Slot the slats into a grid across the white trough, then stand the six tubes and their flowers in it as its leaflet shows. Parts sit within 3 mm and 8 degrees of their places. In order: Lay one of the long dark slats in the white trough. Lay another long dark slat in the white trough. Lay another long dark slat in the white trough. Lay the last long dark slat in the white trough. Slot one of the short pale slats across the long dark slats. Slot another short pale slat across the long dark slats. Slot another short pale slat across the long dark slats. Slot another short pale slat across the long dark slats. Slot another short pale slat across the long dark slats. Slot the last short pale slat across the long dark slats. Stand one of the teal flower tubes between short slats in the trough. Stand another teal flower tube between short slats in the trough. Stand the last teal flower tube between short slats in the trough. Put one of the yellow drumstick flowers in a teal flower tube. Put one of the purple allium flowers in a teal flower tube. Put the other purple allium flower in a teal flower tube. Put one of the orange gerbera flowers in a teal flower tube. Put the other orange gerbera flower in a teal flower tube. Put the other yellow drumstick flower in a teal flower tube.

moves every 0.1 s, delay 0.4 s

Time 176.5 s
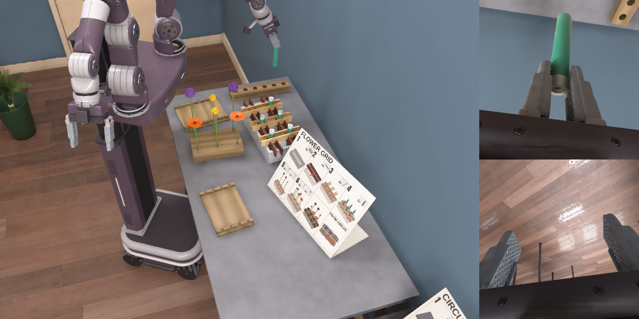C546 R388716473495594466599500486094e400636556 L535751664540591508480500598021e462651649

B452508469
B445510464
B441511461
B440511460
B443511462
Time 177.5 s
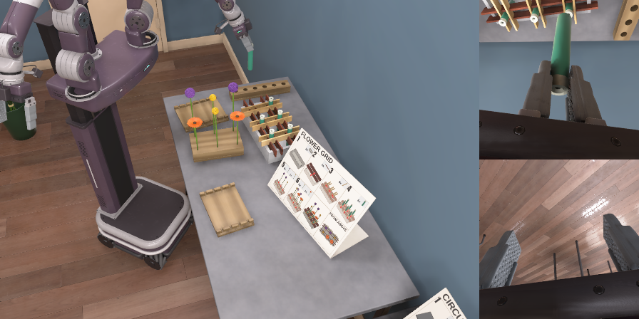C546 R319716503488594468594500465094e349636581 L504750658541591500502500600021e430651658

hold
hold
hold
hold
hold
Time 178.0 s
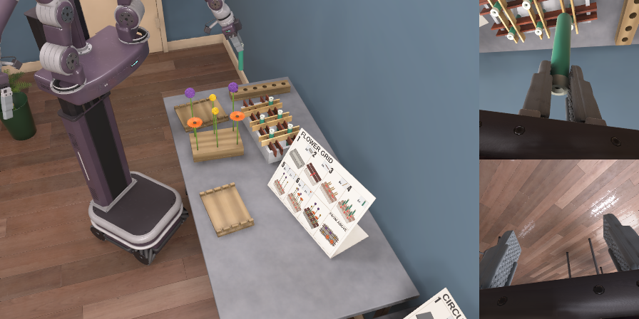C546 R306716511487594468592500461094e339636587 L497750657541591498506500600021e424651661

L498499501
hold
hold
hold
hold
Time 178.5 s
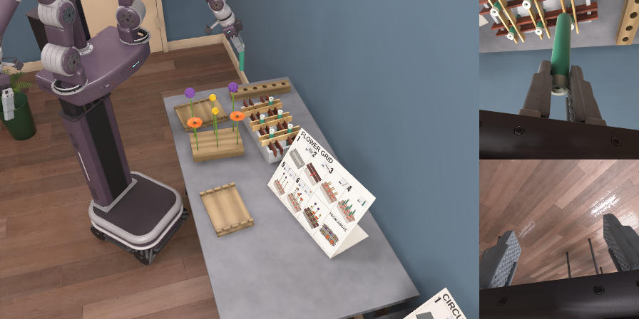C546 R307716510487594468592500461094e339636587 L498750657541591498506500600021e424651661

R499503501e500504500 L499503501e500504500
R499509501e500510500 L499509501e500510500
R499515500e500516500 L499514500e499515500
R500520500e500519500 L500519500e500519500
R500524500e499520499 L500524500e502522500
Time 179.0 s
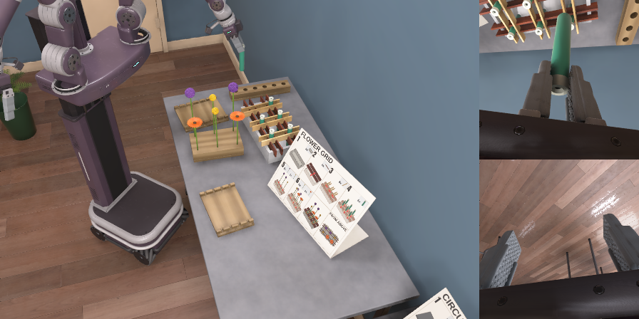C546 R307717510487594468592500461094e339636587 L498751657541591498506500600021e424652661

R500525500e499520498 L500525500e503523500
R499522500e500520499 L499522500e501521500
R499519500e500520500 L499519500e500520500
R499519500e500520500 L499519500e500520500
R499518500e500520501 L499518500e499519500
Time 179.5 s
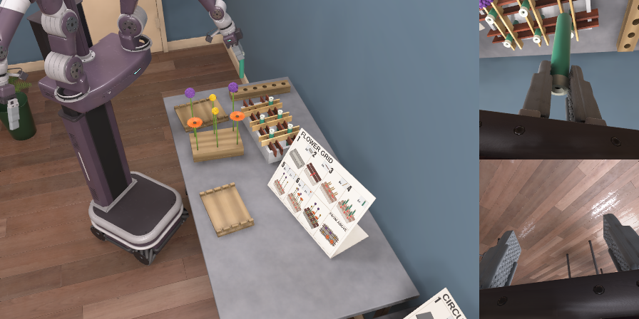C546 R307728510487594468592500461094e339646586 L498763657541591498506500600021e425663661

R500519500e500520501 L500519500e500520500
R500520500e500520500 L500520500e500520500
R500520501e500520500 L499520500e500520500
R499518501e500520501 L499518500e499519500
R499519500e500520500 L500518501e500520500
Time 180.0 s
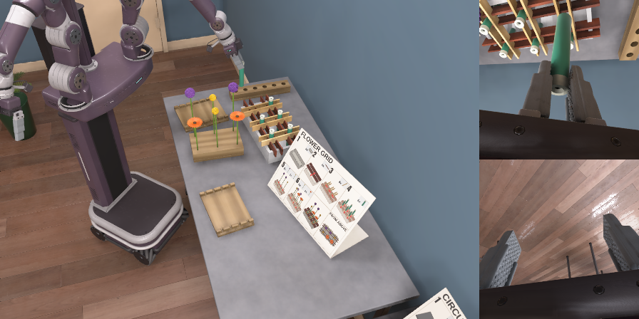C546 R307739510487594468592500461094e339657586 L498774657541591498506500600021e425674661

R499519500e500520500 L500518501e500520500
R500520500e500520500 L499520500e500520500
R500520500e500520500 L499520500e500520500
R499519500e500520500 L499519500e499520500
R499516500e501520501 L500516500e498519500
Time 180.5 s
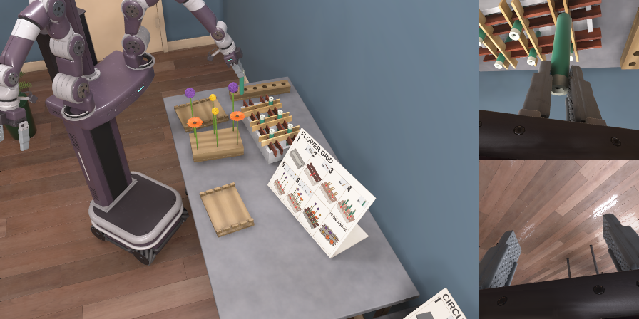C546 R307749510487594468592500461094e339666586 L498784657541591498506500600021e425683661

R500512500e501519503 L500512500e497516500
R500507500e501512502 L500506500e498510500
hold
hold
hold
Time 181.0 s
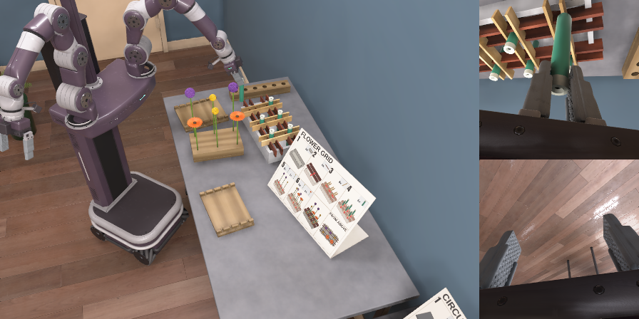C546 R307760510487594468592500461094e339678587 L498795657541591498506500600021e424694661

hold
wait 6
L511504500
L524507499
L529509499500500499500
L527510499
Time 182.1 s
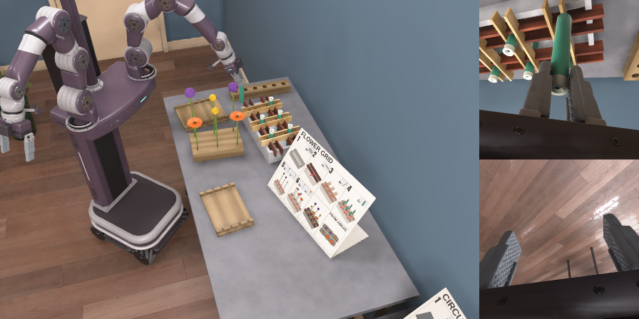C546 R307761510487594468592500461094e339681587 L498796657541591498506500600021e424696661

L518509500
L509508500
L503509500
L500511500
L499513500
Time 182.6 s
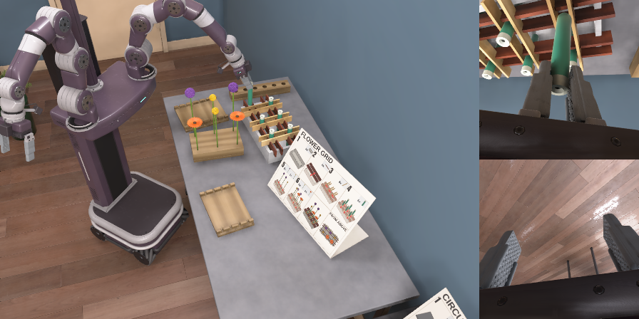C546 R307761510487594468592500461094e339681587 L509800656541591498506500600021e433702660

L499516500
L500525500
L500533500
L499534500
L499531500
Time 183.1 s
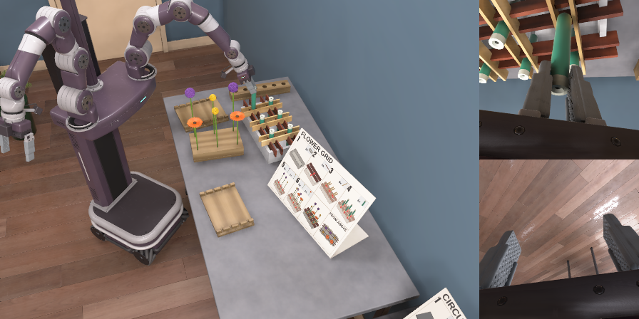C546 R307761510487594468592500461094e339681587 L512807656542591498506500600021e438707660

L499524500
L499516500
L499508500
hold
hold
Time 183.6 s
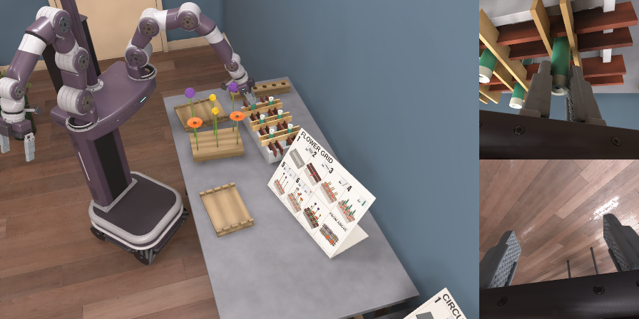C546 R307761510487594468592500461094e339681587 L512823656541591498506500600021e445716659

hold
L499500500500500500514
hold
hold
hold
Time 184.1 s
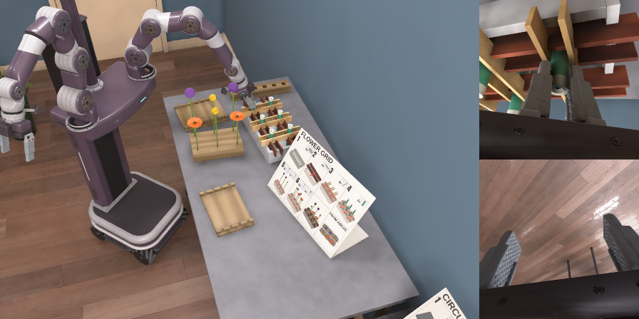C546 R307761510487594468592500461094e339681587 L512827656542591498506500600021e446720659

L499497500
L499487501
L498474501
L491462501500500501500
L482456501
L469459501500500501500
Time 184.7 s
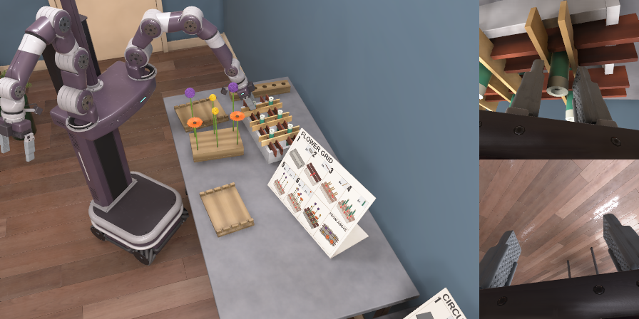C546 R307761510487594468592500461094e339681587 L512827656542591498506500600035e446719659

L458467502500500502500
L453473503
L452478503500500501500
L460485502500500500500
L472490502500500500500
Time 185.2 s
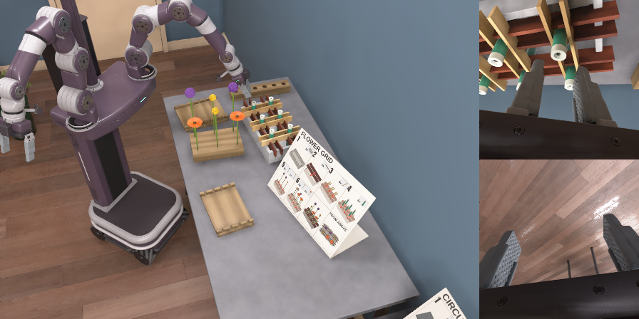C546 R307761510486594468592500461094e339681587 L504808656542591498506500600035e434704660

L485495501500500500500
hold
hold
hold
hold
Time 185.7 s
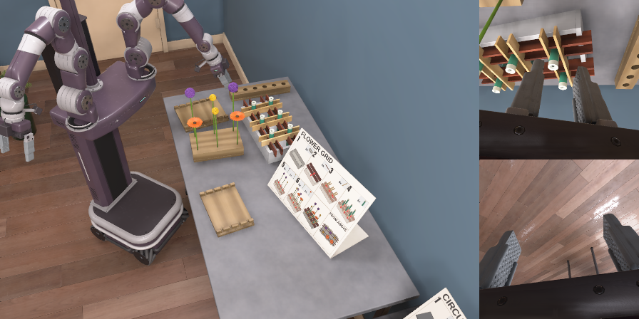C546 R307761510487594468592500461094e339681587 L482797658542591498506500600035e413692662

hold
hold
L500500501
hold
hold
L500499500
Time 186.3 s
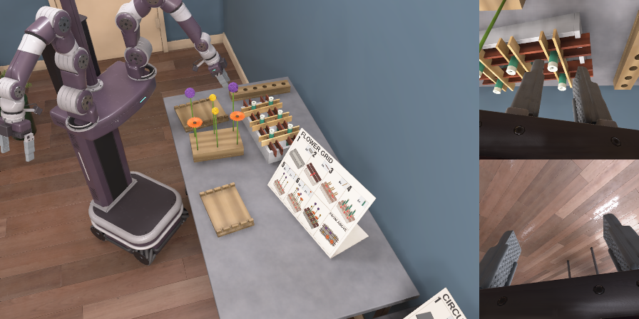C546 R307761510487594468592500461094e339681587 L481797658542591498506500600035e412692662

hold
L501499500
L503501502502502498500
L508502505504506495500
L513503507506511492500
L517503508508515489500
L520503507510519486500
L521503503511524483500
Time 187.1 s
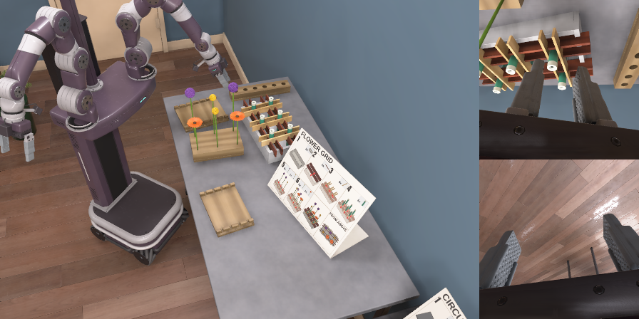C546 R307761510487594468592500461094e339681587 L482797658543590498507498600035e413692662

L520502496512529481500
L517501488512533479500
Re500499500 L511499479513539475500e509521510
Re500498500 L505495473519548471500e507523513
L499491476527552468500
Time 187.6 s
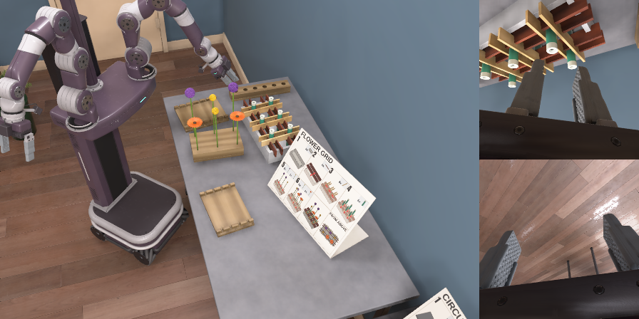C546 R307761510487594468592500461094e339681587 L491799661561579495536478591035e418697664

L496490485532550466500
L495492493535547465500
L491495498536544464500
L487497501535542464500
L483500504532541464500
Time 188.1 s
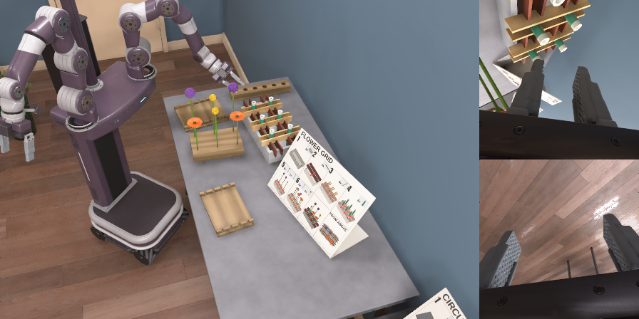C546 R307761510487594468592500461094e339680587 L497798650574550456562423517035e423708671

L479503506529539465500
L476505508526537466500
L474507509523535468500
L474508511519532472500
L475508511516529475500
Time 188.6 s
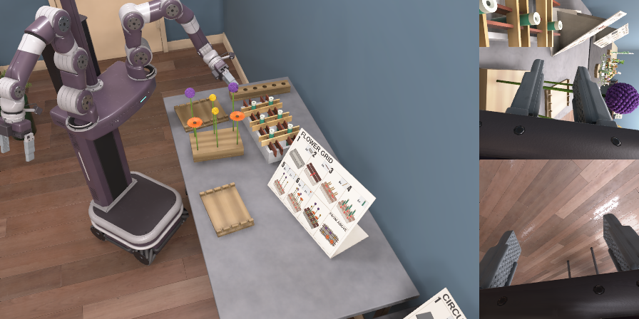C546 R307761510487594468592500461094e339680587 L490797650557543430481424438035e423714679

L477507511513525478500
L480506510510521483500
L484505508507517487500
L488503506505512491500
L493502503503507495500
